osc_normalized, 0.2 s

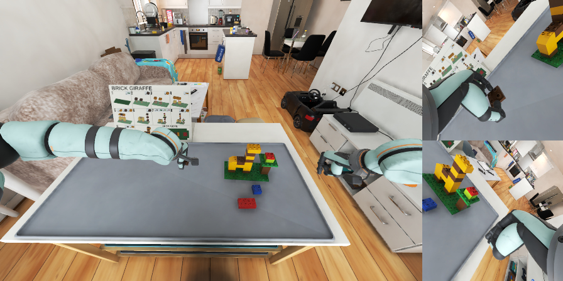R 459 -362 158, 1 0 -100, 99 10 1, 0, tips 17 37 68, 14 40 104, 5 37 62. L 522 97 137, 0 1 -100, -100 7 0, 16, tips 14 -19 91, 14 -58 92, 5 -37 55. Base. Head 0 31. Camera 187 -1 554, 73 0 -68, 0 -100 0

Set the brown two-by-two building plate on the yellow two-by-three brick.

[-0.002, -0.002, 0.000, 0.000, 0.000, 0.000, 1.00, 0.000, 0.000, 0.000, 0.000, 0.000, 0.000, 0.000, 0.000, 0.000, 0.048, -0.269, 0.089, -0.004, -0.004, 0.001, 0.96, 0.000, 0.000, 0.000, 0.000, 0.000, 0.000, 0.000, 0.000, 0.000, 0.000, 0.000, 0.000, 0.000, 0.000]
